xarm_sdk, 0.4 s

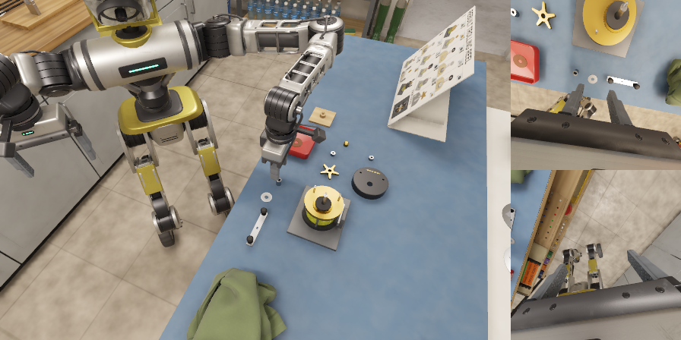R 344 -211 309, 0 0 -100, 0 -100 0, 110. L 429 245 167, 1 1 -100, 70 -71 0, 43. Base. Camera 862 25 793, -57 21 -79, 36 93 -2
right.set_servo_cartesian([343.7, -211.2, 309.1, -180.0, 0.0, 0.0])
right.set_gripper_position(850)
left.set_servo_cartesian([429.0, 244.5, 167.4, 180.0, -0.6, 44.7])
left.set_gripper_position(333)
base.move(0.0, 0.0, 0.0)

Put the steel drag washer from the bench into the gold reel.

right.set_servo_cartesian([343.7, -211.1, 308.9, -180.0, 0.0, 0.0])
left.set_servo_cartesian([403.4, 222.7, 85.6, 179.9, -0.1, 44.7])
base.move(0.1, 0.0, 0.0)
